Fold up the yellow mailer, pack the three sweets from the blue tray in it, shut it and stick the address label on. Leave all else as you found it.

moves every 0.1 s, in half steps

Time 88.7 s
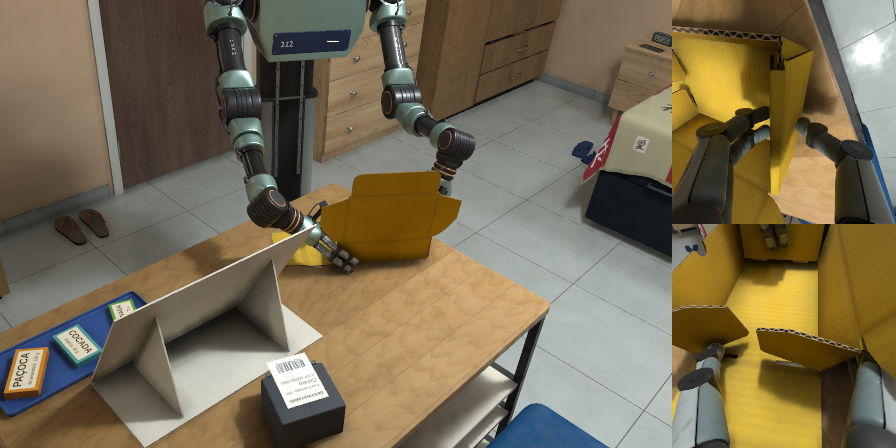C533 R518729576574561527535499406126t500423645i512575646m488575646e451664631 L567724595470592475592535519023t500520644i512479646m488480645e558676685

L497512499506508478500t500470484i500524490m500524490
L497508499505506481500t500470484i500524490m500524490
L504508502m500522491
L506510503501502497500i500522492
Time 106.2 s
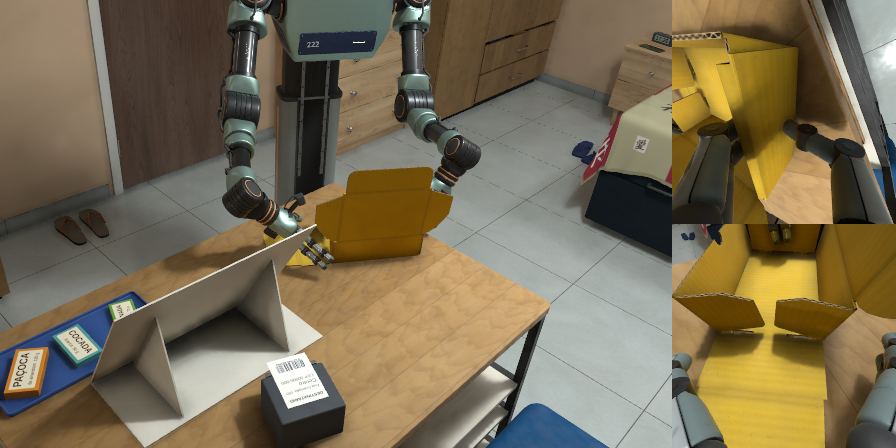C533 R503726577573564525536496407126t500399626i512601630m488601629e449671640 L564727599453584472585552514012t500507638i512478647m488478647e569682692

R527496491 L526500497 B492497491
R529496490498496501500 L529500498500496500500 B491497491
R529498490 L526500497 B492497491
R527498491500498500500 L524500498500496500500 B493498492
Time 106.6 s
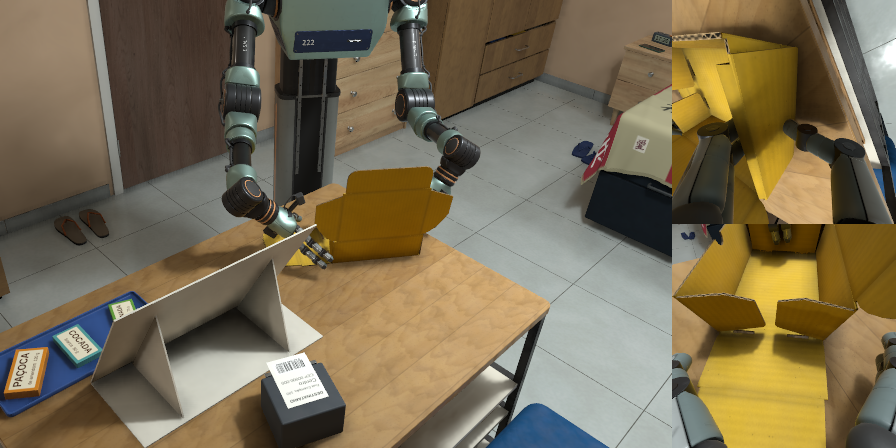C533 R503726577573564525536495407126t500399626i512601630m488601629e451665638 L564727599454584472585551514012t500507638i512478647m488478647e569681692

R519498496500498500500 L518500499 B495498494
R513496499 L511500499
hold
Lt500480488i500524491m500524491
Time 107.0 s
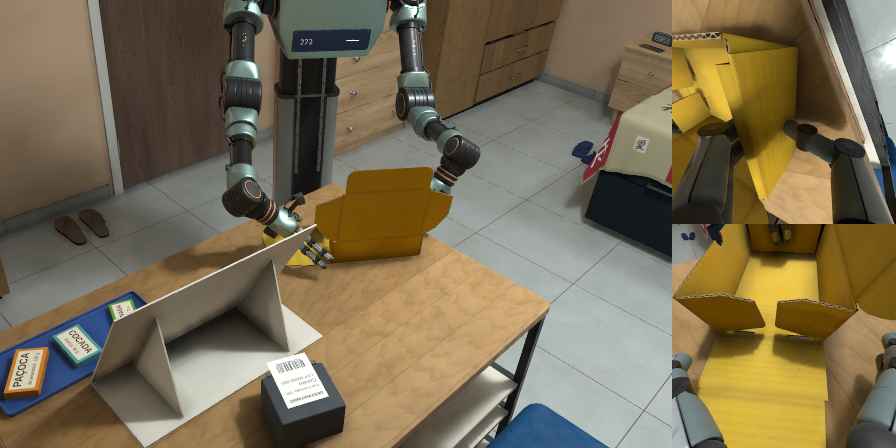C533 R503726577573564525536495407126t500399626i512601630m488601629e451660637 L564727599454584472585551514012t500507638i512478647m488478647e569680692

L501500502
hold
hold
R500496504 L499496503
R500494504e499512503 Le502504496
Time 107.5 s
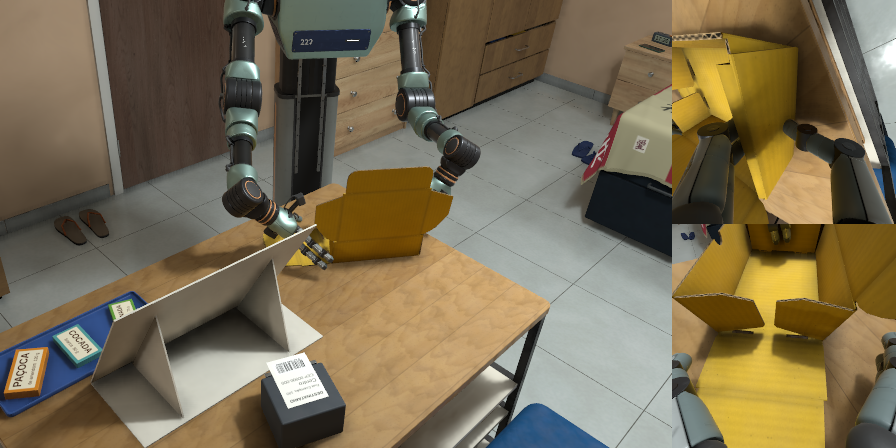C533 R503726577573564525536495407126t500399626i512601630m488601629e451660637 L564727599454584472585551514012t500507638i512478647m488478647e569680692

Re496530509 Lt500481488i500522492m500522492e502512495
Re494540510 L501496502t500486492i500517494m500518494e502520495
Re494544510 Lt500487493i500516495m500516495e503526494
Re495546507 Le502530492
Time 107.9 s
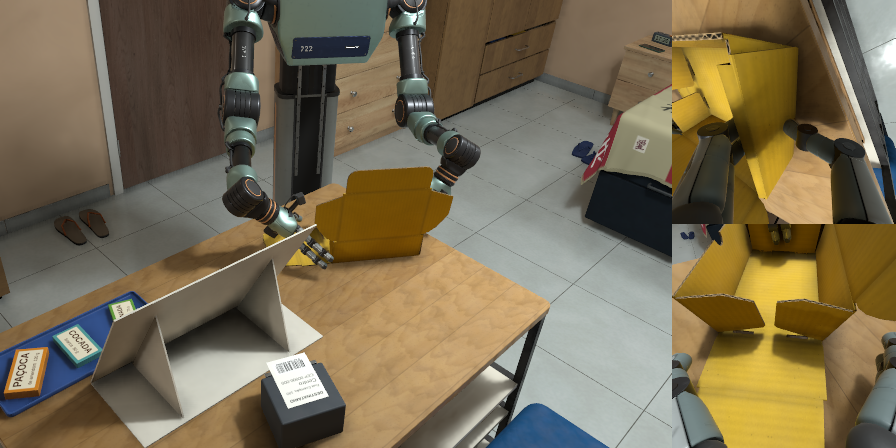C533 R503726577572564525536495407126t500399626i512601630m488601629e450669640 L564727599454584472585551514012t500507639i512478647m488478647e569685692

Re496546505 Le502532492
Re497542502 Le502532492
Re498538501 Le504530491
Re499532498 Le504526491
